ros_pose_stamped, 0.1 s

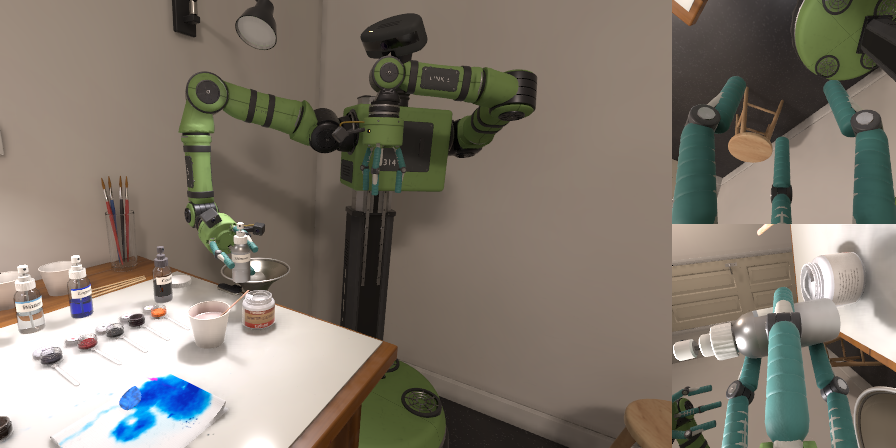R 332 -422 104, 87 44 -24, 4 -53 -84, 50. L 320 -138 253, 1 1 -100, -90 -44 -2, 70. Camera 1050 -419 353, -94 24 -23, 24 97 5
right_pose: {position: {x: 0.3319, y: -0.4224, z: 0.1039}, orientation: {x: -0.754, y: 0.228, z: -0.446, w: 0.425}}
right_gripper: {position: 0.0495}
left_pose: {position: {x: 0.3205, y: -0.1385, z: 0.2534}, orientation: {x: -0.850, y: 0.527, z: -0.001, w: 0.009}}
left_gripper: {position: 0.0699}

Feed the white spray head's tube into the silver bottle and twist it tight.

right_pose: {position: {x: 0.3310, y: -0.4697, z: 0.0954}, orientation: {x: -0.744, y: 0.258, z: -0.464, w: 0.406}}
right_gripper: {position: 0.0121}
left_pose: {position: {x: 0.3205, y: -0.1383, z: 0.2534}, orientation: {x: -0.850, y: 0.527, z: -0.001, w: 0.010}}
